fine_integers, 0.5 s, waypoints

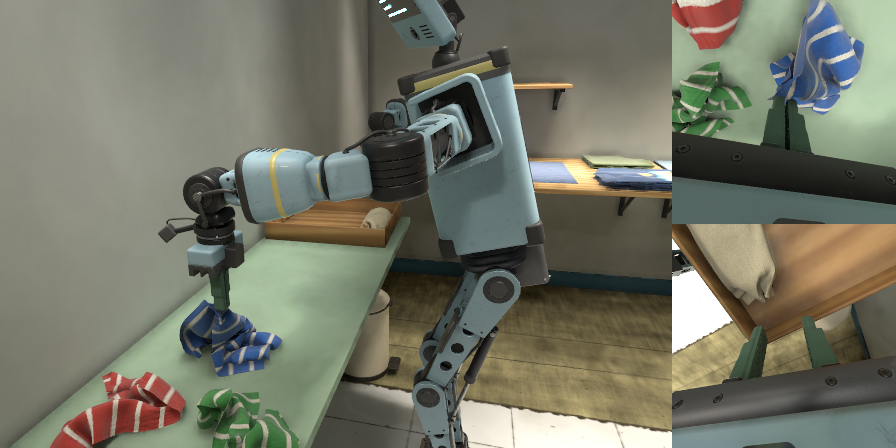R 297 -337 136, 3 9 -100, 96 -26 1, 40. L 394 623 142, 2 1 -100, -1 -100 -1, 2. Base. Camera -32 1307 548, 27 -91 -32, -96 -28 -3
29701,-33709,13582,-24535,-18756,-1176,4045,39404,62320,14168,-31310,134,-290,163,0,0,0

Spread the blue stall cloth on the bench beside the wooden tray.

29691,-33703,13573,-24533,-18757,-1175,4045,40023,57924,21683,-31313,191,-1437,0,0,13,0
